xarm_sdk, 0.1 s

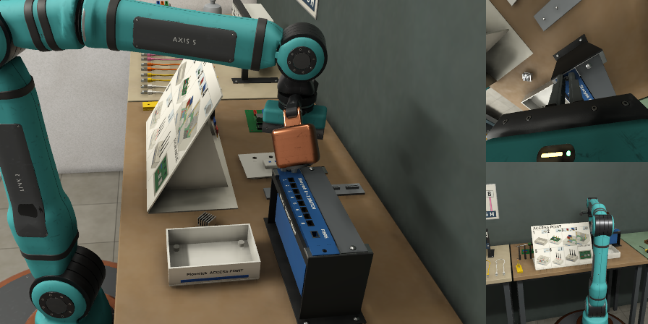R 489 216 150, 0 0 -100, 93 37 0, 9. Base. Camera 847 -574 660, -43 74 -51, 85 53 5
arm.set_servo_cartesian([489.0, 215.5, 149.9, 179.8, -0.1, 111.8])
arm.set_gripper_position(70)
base.move(0.0, 0.0, 0.0)

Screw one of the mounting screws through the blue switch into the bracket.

arm.set_servo_cartesian([489.1, 215.3, 150.0, 179.9, 0.0, 80.3])
arm.set_gripper_position(0)
base.move(0.1, 0.0, 0.0)
